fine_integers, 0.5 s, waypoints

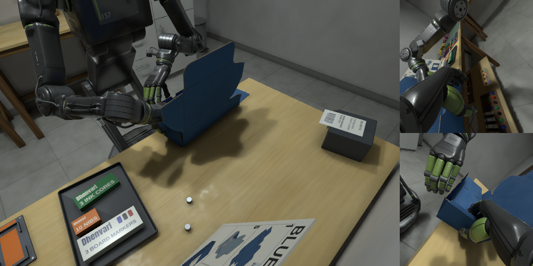R 472 -111 817, -1 15 -99, -10 98 15, 27, tips 15 33 123, 21 75 125, 4 75 125, -12 74 122, -28 74 109. L 330 -41 811, 29 -9 -95, -17 98 -14, 69, tips 15 -5 124, 21 -89 125, 4 -89 125, -13 -89 121, -27 -87 110. Base. Camera 965 -392 1327, -55 47 -70, 68 73 -5
47152,-11108,81658,1529,-31214,-2372,2695,1541,3308,12347,2094,7503,12476,377,7503,12458,-1246,7364,12163,-2774,7401,10920,33031,-4058,81115,-2752,28432,-1693,6901,1476,-480,12403,2060,-8909,12529,415,-8853,12529,-1260,-8908,12148,-2672,-8733,10967,0,0,0

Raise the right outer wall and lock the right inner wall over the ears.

47152,-11093,81648,1517,-31153,-2276,1326,1340,4691,11850,2099,6405,12277,487,7005,12255,-1246,6963,12063,-2715,7336,10922,33280,-3899,81079,-2633,28395,-1790,6862,1481,-489,12405,2056,-8900,12531,418,-8868,12532,-1257,-8885,12172,-2775,-9106,10842,1,-2,-3
